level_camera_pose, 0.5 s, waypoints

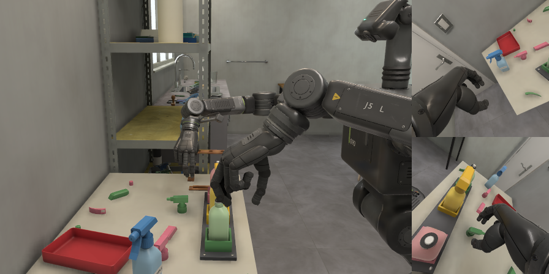R -48 421 1110, 1 100 0, -17 0 -99, 46, tips 14 16 124, 24 77 126, 6 77 125, -10 40 66, -21 39 59. L 67 273 581, 0 100 0, 100 0 -3, 37, tips 14 -21 124, 23 -72 125, 7 -73 126, -10 -40 66, -21 -39 60. Base. Camera 564, 0 26 97, 100 0 0
R488605528501600500483500401046t500500500i500500500m500500500r500500500l500500500 L517568395500600500600500497037t500500500i500500500m500500500r500500500l500500500 B500500500

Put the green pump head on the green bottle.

R479616521500600500506500400046m500501500 Lm500501500
